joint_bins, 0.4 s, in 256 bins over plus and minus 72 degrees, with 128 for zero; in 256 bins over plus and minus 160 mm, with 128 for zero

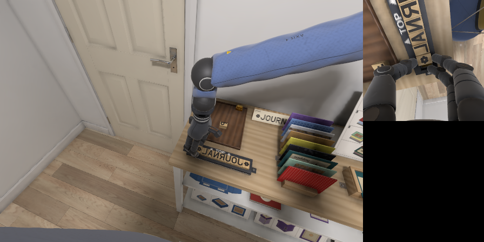R joints 103 4 -111 115 -66 3 35, 542 151 44, 0 1 -100, -97 25 0, 28, tips 0 -26 177, 15 28 179, -15 21 177. Torso joints 669. Base. Camera 129 32 665, 61 29 -73, 43 -90 0

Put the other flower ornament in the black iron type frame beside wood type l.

129 128 129 128 127 129 128 67 128 125 128 128 131 128 128 134 129 128 128 128 128
